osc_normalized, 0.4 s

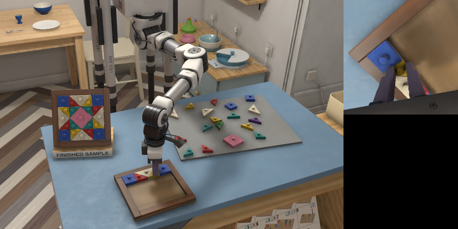R 842 -194 38, 0 1 -100, 92 -39 0, 20. Base. Camera 1810 -553 936, -77 33 -54, 39 92 1

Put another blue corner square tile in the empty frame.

[-0.054, 0.113, 0.160, 0.000, 0.000, 0.000, 0.64, 0.000, 0.000, 0.000]
